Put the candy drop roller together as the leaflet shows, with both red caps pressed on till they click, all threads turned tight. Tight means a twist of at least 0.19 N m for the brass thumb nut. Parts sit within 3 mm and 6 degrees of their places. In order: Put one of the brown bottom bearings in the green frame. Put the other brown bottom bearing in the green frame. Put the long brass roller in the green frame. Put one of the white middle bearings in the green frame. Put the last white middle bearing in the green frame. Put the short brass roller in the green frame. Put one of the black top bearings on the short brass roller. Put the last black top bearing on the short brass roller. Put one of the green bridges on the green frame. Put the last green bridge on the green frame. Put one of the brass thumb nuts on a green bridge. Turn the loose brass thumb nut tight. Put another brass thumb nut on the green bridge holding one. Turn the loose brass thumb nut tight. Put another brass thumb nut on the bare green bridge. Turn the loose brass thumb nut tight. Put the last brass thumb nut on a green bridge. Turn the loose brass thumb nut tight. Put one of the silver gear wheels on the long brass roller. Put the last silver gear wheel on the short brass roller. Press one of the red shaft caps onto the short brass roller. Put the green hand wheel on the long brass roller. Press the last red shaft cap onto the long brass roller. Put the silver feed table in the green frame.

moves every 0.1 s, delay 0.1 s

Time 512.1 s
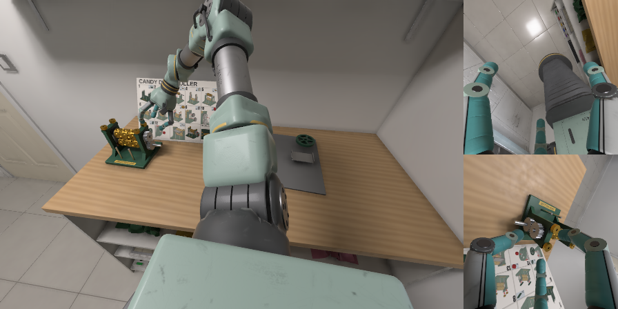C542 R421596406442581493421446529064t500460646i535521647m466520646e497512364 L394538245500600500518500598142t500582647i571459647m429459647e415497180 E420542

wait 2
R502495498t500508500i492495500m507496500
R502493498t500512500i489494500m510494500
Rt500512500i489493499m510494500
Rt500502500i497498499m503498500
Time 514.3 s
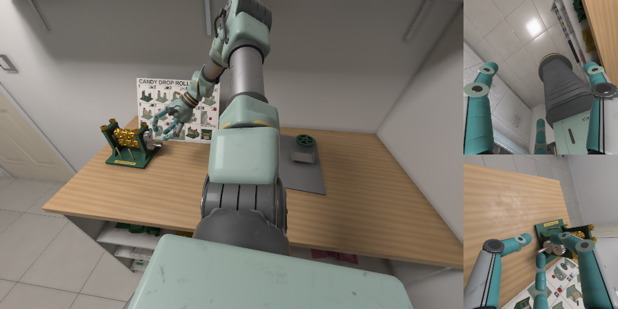C542 R435601391429565474447476581036t500474647i523513647m477513646e507513365 L394538245500600500518500598142t500582647i571459647m429459647e415497180 E420542

R528502479450537510500
R528502485449539512500
R529503492449542513500
R532506499449544513500e527520504
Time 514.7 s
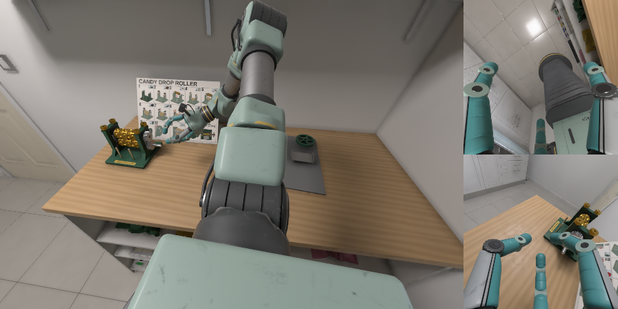C542 R444601385410539479491530595036t500474647i523513647m477513646e518518367 L394538245500600500518500598142t500582647i571459647m429459647e415497180 E420542

R536510506450546513500e526520503
R541515511452547513500e526521503
R546521514455548512500e522523503
R552526514458548511500e520521502
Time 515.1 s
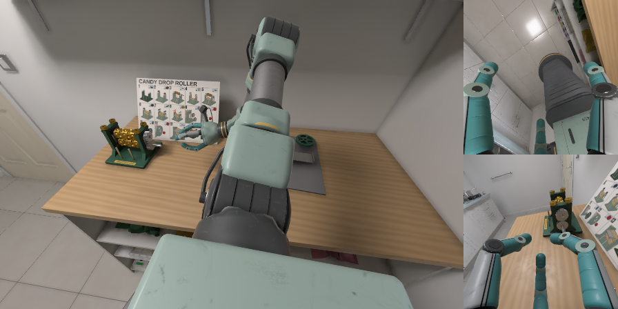C542 R454604388403523508522572566036t500474647i523513647m477513646e524522367 L394538245500600500518500598142t500582647i571459647m429459647e414497180 E420542

R556531512462547509500e518521502
R560534508465546507500e516520501
R561536503469544505500e514518501
R560536498473541503500e512517501
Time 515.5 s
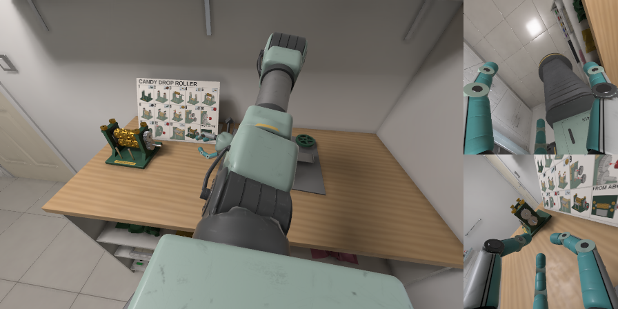C542 R472614394415526546535593513036t500474647i523513647m477513646e530529368 L394538245500600500518500598142t500582647i571459647m429459647e414498180 E420542

R557533493477537501500e509516501
R553529490481532500500e507513501
R547524488484527499500e506512500
R539520488488522499500e505509501
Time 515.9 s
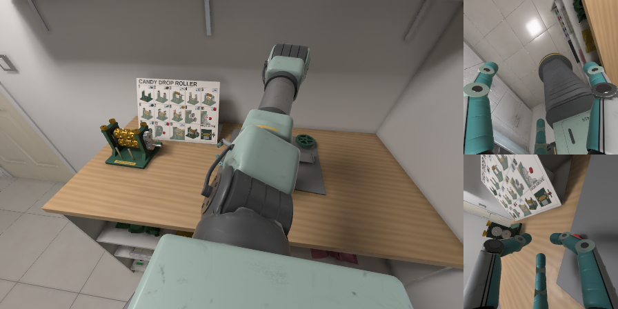C542 R490626393438540568531592475036t500474647i523513647m477513646e534534368 L393538245500600500518500598142t500582647i571459647m429459647e414497180 E420542

R530514489491517499500e503506501
R520509492494511499500e501504501
R511504495
hold
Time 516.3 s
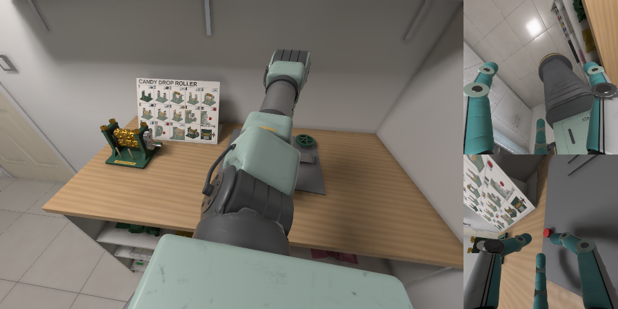C542 R500631390452548573526588460036t500474647i523513647m477513646e535536368 L393538245500600500518500598142t500582647i571459647m429459647e414497180 E420542

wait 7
R501499499
hold
hold
hold
R495501508
R490504517500501499500
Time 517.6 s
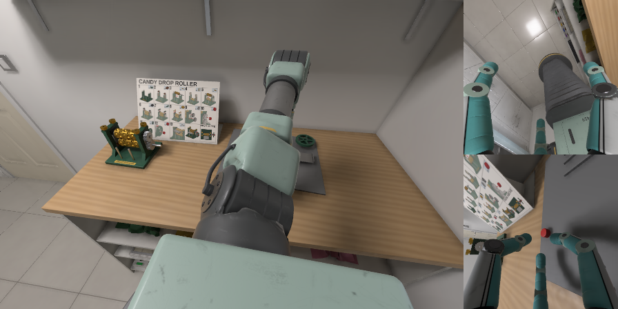C542 R501632390453548574526588459036t500474647i523513647m477513646e535536368 L393538245500600500518500598142t500582647i571459647m429459647e414498180 E420542

R485508524
R485511525
R487513521
R490513517t500504500i496498500m503498501
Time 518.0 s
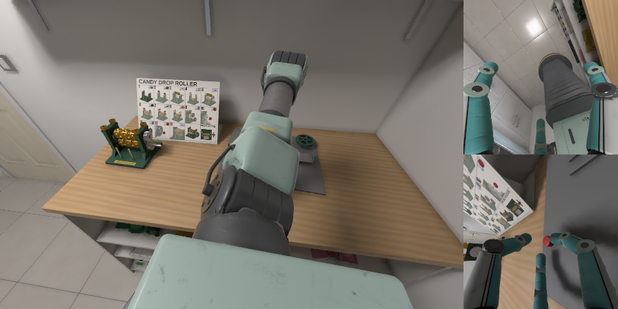C542 R496635398454549574526587459036t500474647i523513647m477513646e534537369 L393538245500600500518500598142t500582647i571459647m429459647e414498180 E420542

R494511510t500511500i490495500m509495501
R497507504t500503499i496498499m503498499
Rt500502500i498499500m503498500
R501500499t500501500i498499499m503499499
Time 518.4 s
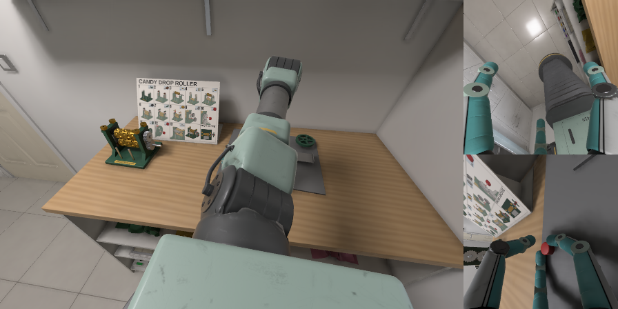C542 R494639401453549574526587459024t500480646i517509646m482510647e532541370 L394538245500600500518500598142t500582647i571459647m429459647e414498180 E420542

Rt500506499i493496498m508496498
Rt500510497i488494495m512494495
Rt500510496i487493494m514493494
Rt500506497i487495494m513495494
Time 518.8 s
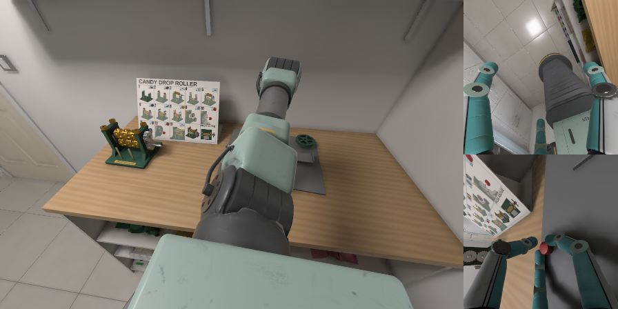C542 R494639401454549574526587459016t500487645i516506646m484506646e531541370 L393538245500600500518500598142t500582647i571459647m429459647e414497180 E420542

hold
hold
R501494499
R501490499
R501483499
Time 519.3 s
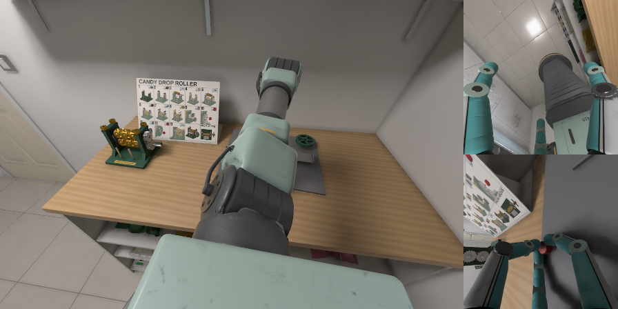C542 R494639401454549574526587459012t500491642i516504646m484504646e532541370 L394538245500600500518500598142t500582647i571459647m429459647e414497180 E420542

R501478499
R501470498
R501463499
R500462498
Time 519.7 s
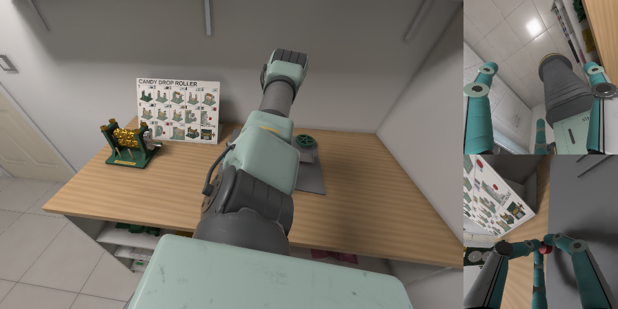C542 R494631401454549574526587459012t500491642i516504646m484504646e535533367 L393538245500600500518500598142t500582647i571459647m429459647e414497180 E420542

R501466499
R501477499
R501487499
hold
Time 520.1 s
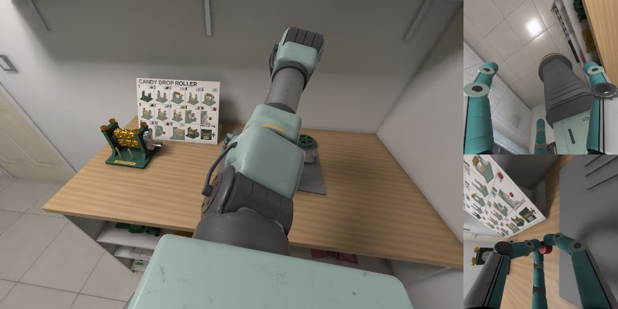C542 R494622401454549574527587459012t500491642i516504646m484504646e538525364 L393538245500600500518500598142t500582647i571459647m429459647e414498180 E420542

R500498499
hold
hold
R500498499501499500500
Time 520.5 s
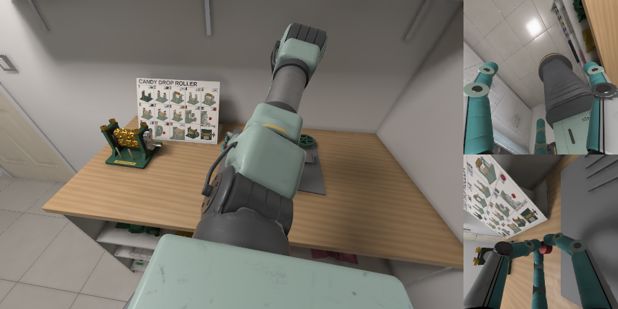C542 R494621401454549574527587459012t500491642i516504646m484504646e538524363 L393538245500600500518500598142t500582647i571459647m429459647e414498180 E420542

R497496500502497499500
R492492503505492497500
R484486507509486495500
R476481510513479492500e492491500
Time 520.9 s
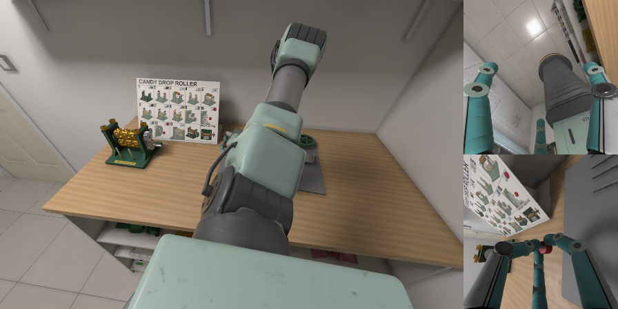C542 R491620402450547573531588465012t500491642i516504646m484504646e538524363 L393538245500600500518500598142t500582647i571459647m429459647e414498180 E420542

R467476511518473488500e486488501
R460472510522467484500e480484501
R453471507527461481500e476483501
R449471504531455477500e473481500
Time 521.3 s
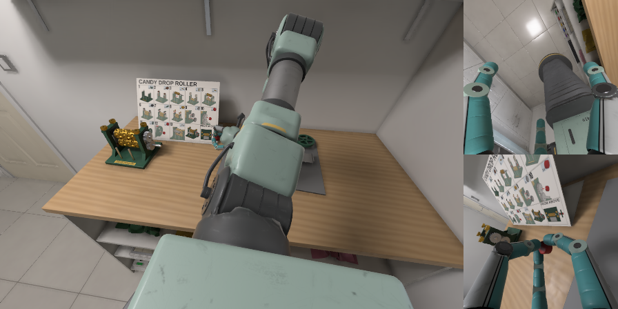C542 R479612406434541563551586498012t500491642i516504646m484504646e533519363 L393538245500600500518500598142t500582647i571459647m429459647e414498180 E420542

R446474499535450474500e468482501
R445477496539447471500e464480500
R446484492543444469500e459483501
R448491490545442468500e455486501
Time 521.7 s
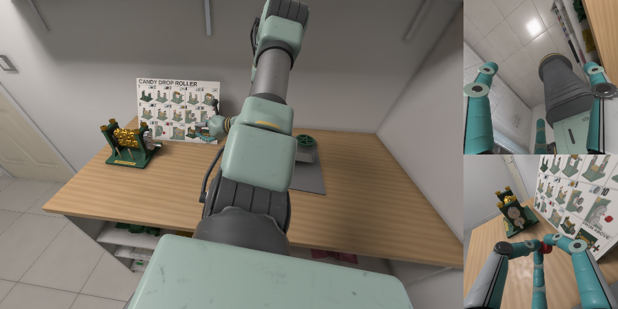C542 R463605405419542540558561553012t500491642i516504646m484504646e525514363 L394538245500600500518500598142t500582647i571459647m429459647e414498180 E420542

R451498490547441468500e452489501
R455503491548441469500e450493501
R458508495548441470500e449496500
R462512498547442472500e449500500
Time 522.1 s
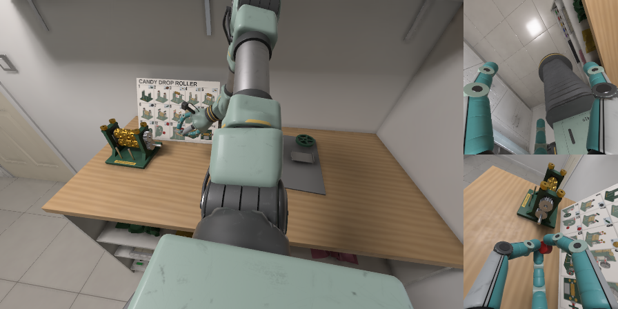C542 R446606401421561509509496600012t500491642i516504646m484504646e507509363 L394538245500600500518500598142t500582647i571459647m429459647e415497180 E420542

R464514502546445474500
R466514504543448477500
R466514507540451480500
R468512508536456482500
